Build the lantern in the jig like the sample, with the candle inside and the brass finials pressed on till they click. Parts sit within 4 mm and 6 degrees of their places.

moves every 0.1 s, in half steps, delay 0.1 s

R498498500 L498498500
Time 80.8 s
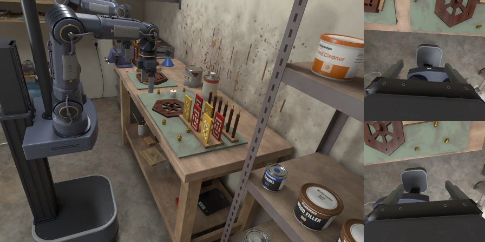C531 R472608494500600500538500407110e413540443 L434601567500600500537500407110e357538584

R498494500 L498494500
R498480500e500482500 L498480500e500482500
R498462500e500464500 L498464500e500464500
R498452500e500454500 L498452500e500454500
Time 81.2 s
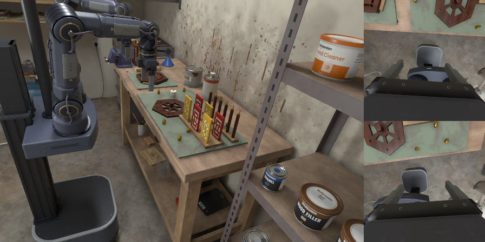C531 R472604494500600500538500407110e413537443 L434596567500600500537500407110e357535584

R498452500e500456500 L496452500e500456500
R498458500e500458500 L498458500e500456500
R496472500e502464500 L498472500e500464500
hold
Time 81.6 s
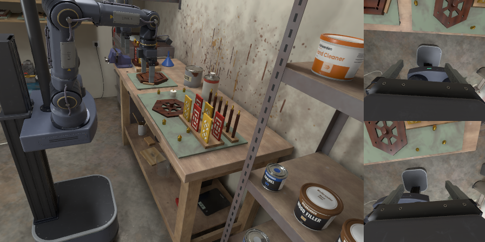C531 R472595494500600500538500407110e413528443 L434588567500600500537500407110e357526584

R498498498
hold
hold
hold
B500500498
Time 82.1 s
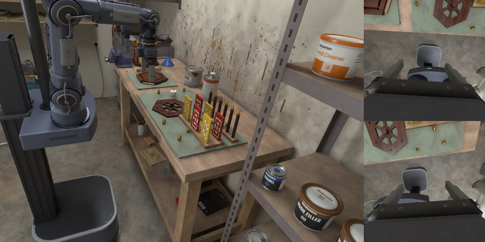C531 R472595494500600500538500407110e413528443 L434588567500600500537500407110e357526584

B501501492
R498498500 L498498498 B504501482
B506502471
B508503460
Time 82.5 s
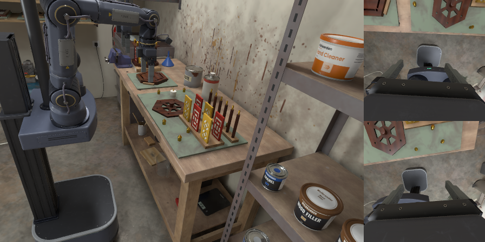C531 R472595491500600500534500406110e411528441 L437588565500600500534500406110e362526585

B510503450
B511503442
L498498500 B512504435
B514505429
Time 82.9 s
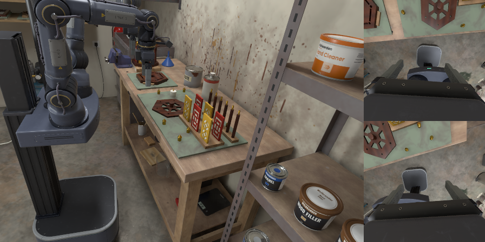C531 R472595476500600500520500402110e403528437 L449588556500600500519500402110e379526587

B515505424
B516505420
B516505417
B516505419
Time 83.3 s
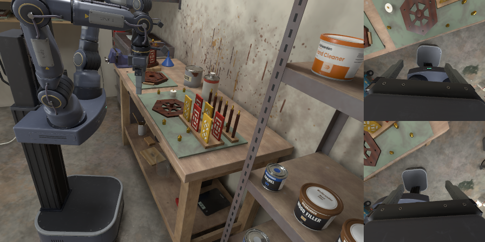C531 R468595456500600500497500400110e392528433 L463588539500600500497500400110e402526585

B516504419
B515504423
B514504425
B513504433
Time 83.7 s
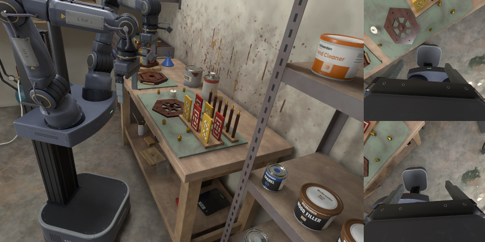C531 R459595437500600500474500403110e379528432 L473588519500600500473500404110e424526577

B512504439
B510504449
B508503457
B506502468
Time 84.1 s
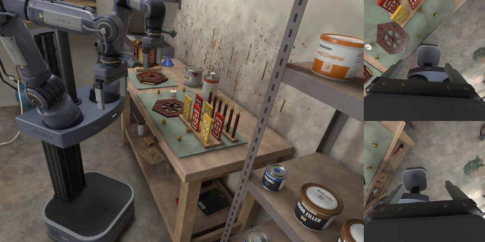C531 R449595425500600500458500409110e371528433 L477588503500600500457500409110e438526569

B504501480
B502501491
hold
hold
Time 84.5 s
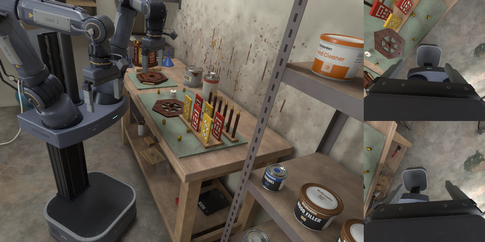C531 R446595421500600500453500412110e369528434 L478588498500600500453500412110e441526567

hold
hold
R490498495 L501496510500496500500
R479498489 L504494524500490500460
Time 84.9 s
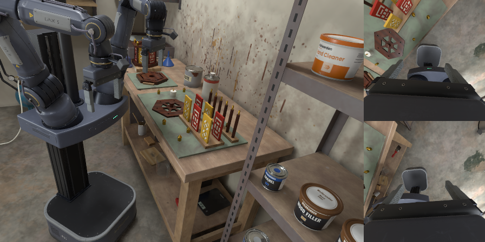C531 R446595421500600500453500411110e369528434 L478588498500600500453500412110e441526568

R460498475 L511506551500482500460
R440500464 L517520577500476500460
R425500453 L522534596500472500500
R421498449 L524542600500472500500
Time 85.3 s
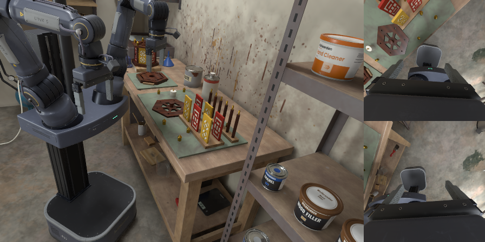C531 R437595415500600500453500412110e361527438 L481590510500600500466500406107e436527576

R425498449 L525546602500472500464
R433498455 L527546604500472500500
R452500471 L527544602500472498500
R471500484 L525544602502472498500
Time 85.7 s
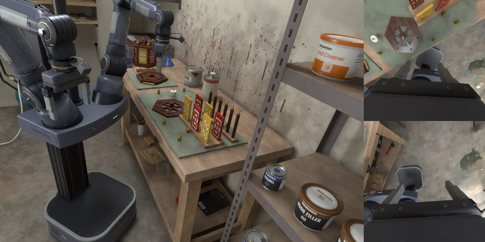C531 R422595405500600500453501412110e354527443 L486600532500600500486499401070e428529585

R486498493 L525544602502472500500
R494498498 L527544602500472500500
L527546602500470500500
L527546604500470498500
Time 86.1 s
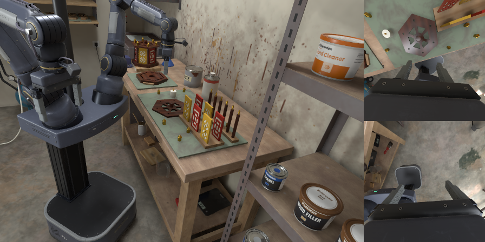C531 R420595403500600500453500411110e353527443 L492610553500600500507500400064e424529586

L525544602502472498500
L525544602502472500500
L527550600500472500500
L526554596500474498500
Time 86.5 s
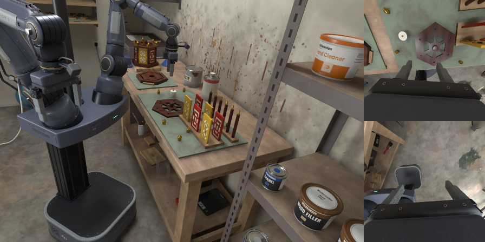C531 R420595403500600500453500412110e353527443 L497620575499600500528500404064e428528581

L524562592502474498500
L523570584502476500500
L518578565500482500500
L513578543500488498500
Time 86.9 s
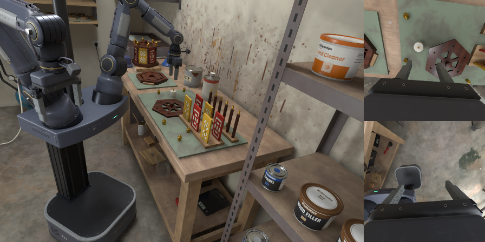C531 R420595403500600500453500412110e353527443 L502634593499600500545500411064e445528574

L507562522
L501538508
L498516500
L498506500
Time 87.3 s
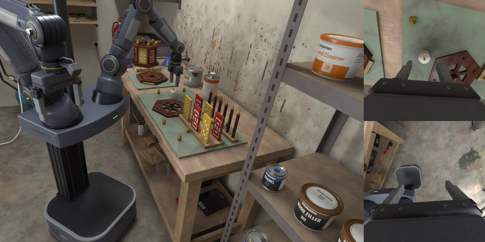C531 R420595403500600500453500412110e353527443 L504645598500600500548500412064e454531572

L498502500500498500500
hold
hold
hold
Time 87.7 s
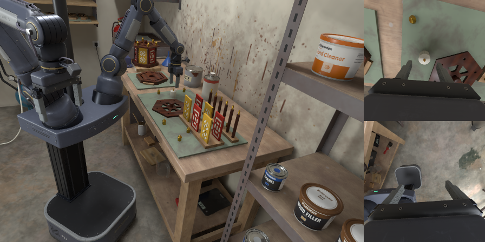C531 R420595403500600500453500412110e353527443 L504646598500600500549500413064e455532572

hold
L498498500
R496498500 L496496500
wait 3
L498512500
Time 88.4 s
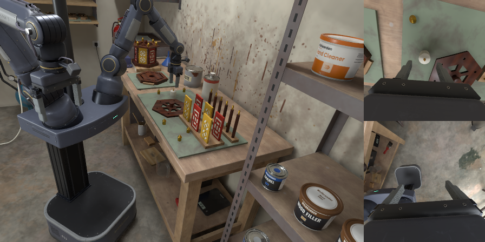C531 R420595403500600500453500412110e353527444 L503646598500600500549500413064e454531572

L498526500
L498544502
L498554502
L498548502
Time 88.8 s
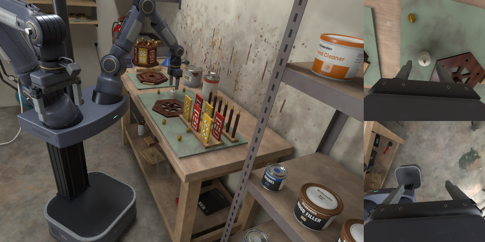C531 R420595403500600500453500412110e353527444 L503653598500600500549500413064e461535572

L498534500
L496516500
hold
hold
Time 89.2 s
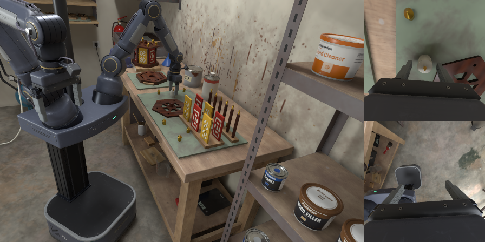C531 R420595403500600500453500412110e353527444 L503659598500600500549500413064e465537572

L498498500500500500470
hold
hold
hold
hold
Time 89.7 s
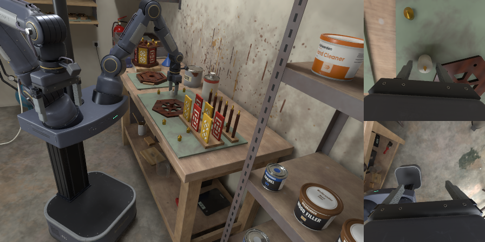C531 R420595403500600500453500412110e353527444 L503659598500600500549500413047e465537572

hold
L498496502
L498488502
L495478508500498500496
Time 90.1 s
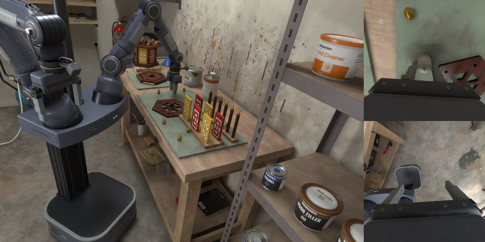C531 R420595403500600500453500412110e353527444 L503659598500600500549500413038e464536572

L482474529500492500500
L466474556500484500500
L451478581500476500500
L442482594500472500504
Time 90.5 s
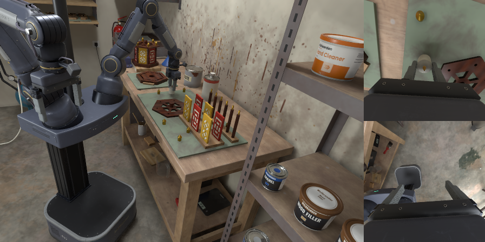C531 R420595403500600500453500412110e353527444 L498654606500600500556500417038e459534575

L439486600502470500500
L439486600502470500500
L439486602502470500500
L439486602500470500500
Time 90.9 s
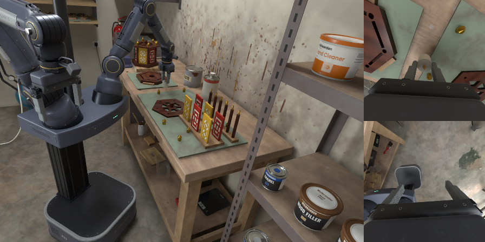C531 R420595403500600500453500412110e353527444 L486651627500600500572500431037e458536581

L441486598500470500500
L439486600500470500500e520528535
L439486600502470500500e521534539
L441488598502470500500
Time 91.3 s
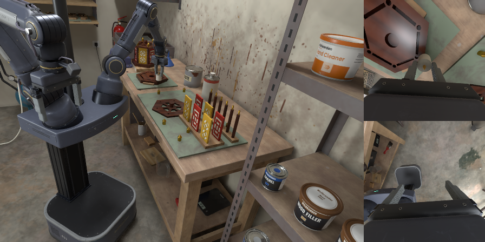C531 R420595403500600500453500412110e353527444 L473648648500600500586500448037e461542589

L446496589502474500500
L453504573500478500500
L471512544500486498500
L487516519
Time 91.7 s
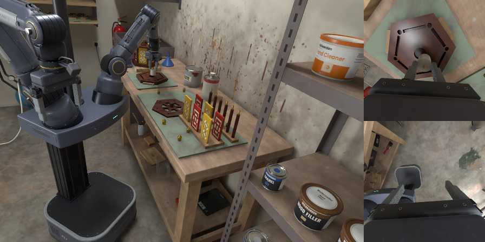C531 R420595403500600500453500412110e353527444 L463648665500600500594500465037e463550598

L496512506502498500500
hold
L500500500
hold
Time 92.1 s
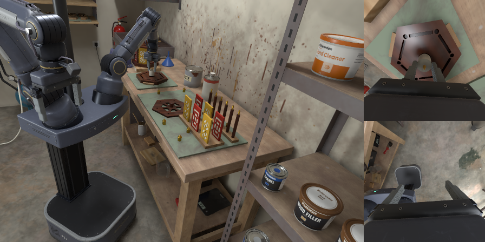C531 R420595403500600500453500412110e353527444 L462650666500600500594500466037e464551599

hold
L498498498
L498500498
L498506498
L498514500498500500500
L498518500
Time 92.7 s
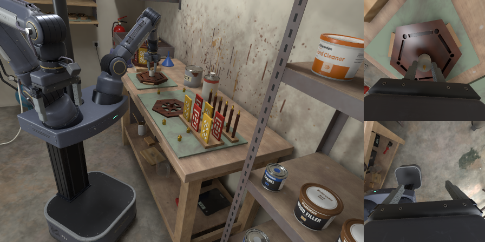C531 R420595403500600500453500412110e353527444 L462652666500600500594500466037e464552600

L498518500
L500514498
L498510498
hold
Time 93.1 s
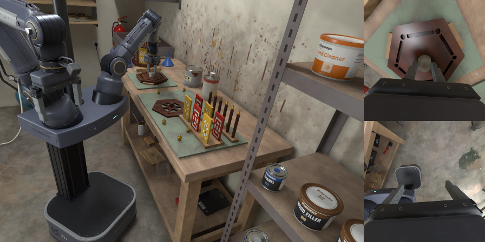C531 R420595403500600500453500412110e353527444 L462655666500600500594500466037e465553601

hold
L498498500
hold
L498500500500500500520
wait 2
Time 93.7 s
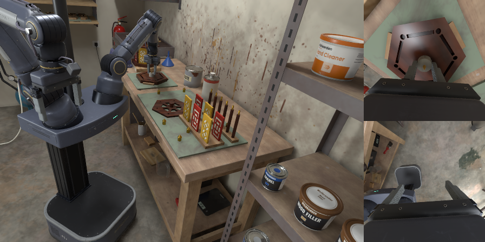C531 R420595403500600500453500412110e353527444 L462656666500600499594500466040e465554602

hold
hold
hold
L498496498
L498484498
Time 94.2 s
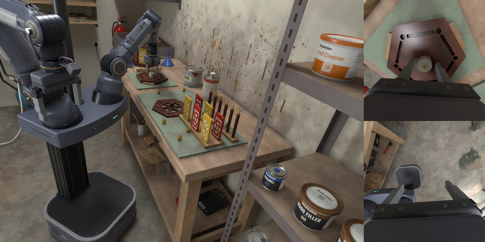C531 R420595403500600500453500412110e353527444 L462656666500600499594500466057e465554602

L500468498
L505442492502502500500
L513422481502506500476
L531422456502512498500
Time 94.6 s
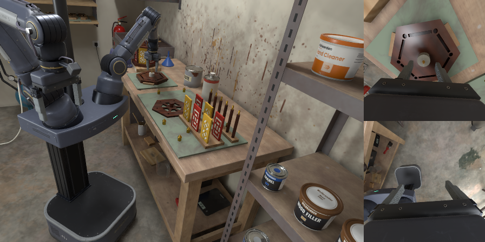C531 R420595403500600500453500412110e353527444 L463645665500600501593500464057e462547596

L549432433504520498500
L560450418506524496500
L564464410506526496500
L566474408504528496500
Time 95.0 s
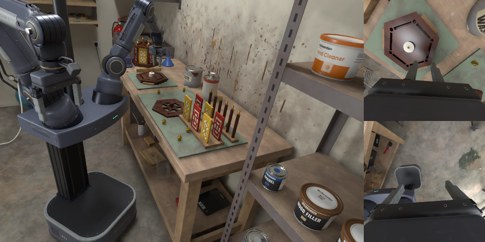C531 R420595403500600500453500412110e353527444 L475634649502600505587500450033e453534583

L570476406504530496500
L568480408504528496500
L568480408504528494500
L570480404504528494500
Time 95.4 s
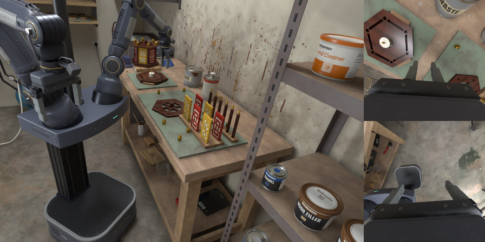C531 R420595403500600500453500412110e353527444 L491629629507599508574500432033e441528578

L566480408504528494500
L568480408504528494500
L568478408505528492500
L568480406505528492500
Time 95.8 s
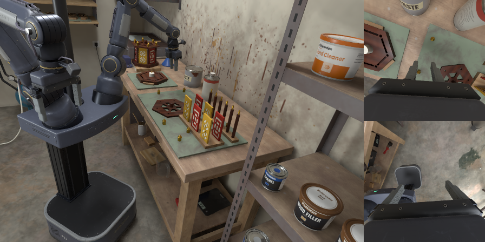C531 R420595403500600500453500412110e353527444 L506625610513599510558500419033e436527578

L568480406502528494500
L568480406502528494500
L570480406503528492500
L570478406503528492500
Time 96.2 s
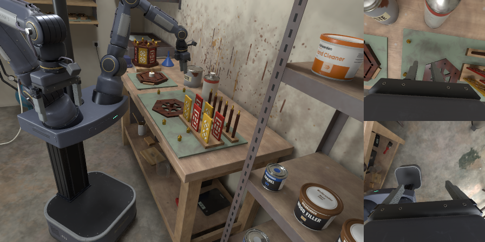C531 R420595403500600500453500412110e353527444 L521621590519598509540500408033e440528576

L568478406503528492500
L570478404501528492500
L570480404501528492500
L568482406501528492500
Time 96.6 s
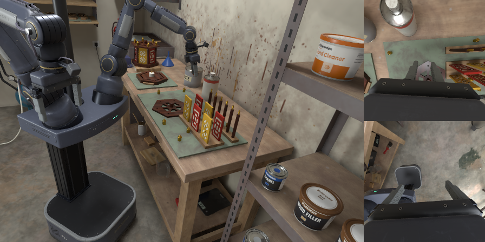C531 R420595403500600500453500412110e353527444 L536617570526596506521500402033e449529572

L569484402501530490500
L568496404501528490500
L566512408501526492500
L553534427498522494500
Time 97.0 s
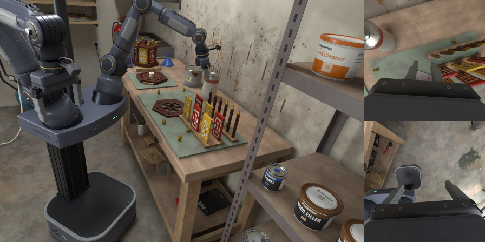C531 R420595403500600500453500412110e353527444 L551616550532595501501501400033e460533564

L537550448498516494500
L518548473
L505534492500504498500
L498518502
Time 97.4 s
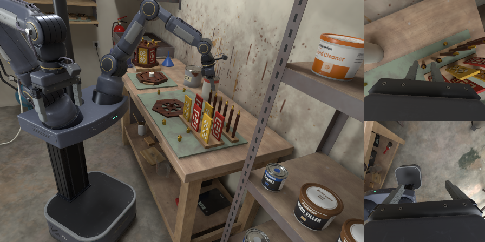C531 R420595403500600500453500412110e353527444 L557626543534594498493500400033e468536560

L498508502
hold
hold
hold
L498508500
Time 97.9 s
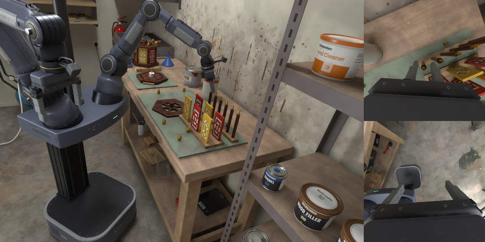C531 R420595403500600500453500412110e353527444 L557627543534594498493500400033e468536560

L500520500
L500538500
L500546500
L498542502
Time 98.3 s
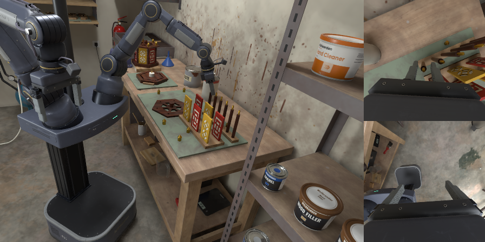C531 R420595403500600500453500412110e353527444 L557633542534594498493500400033e471539559

L498528502
L498514500
L498504500
hold
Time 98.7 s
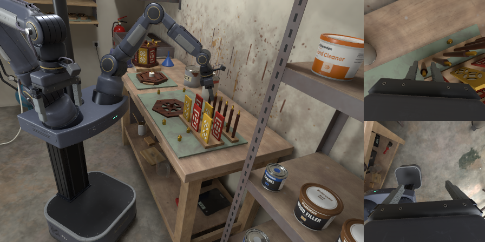C531 R420595403500600500453500412110e353527444 L557638542534594498493500400033e473540558

L498496502500498500466
hold
hold
hold
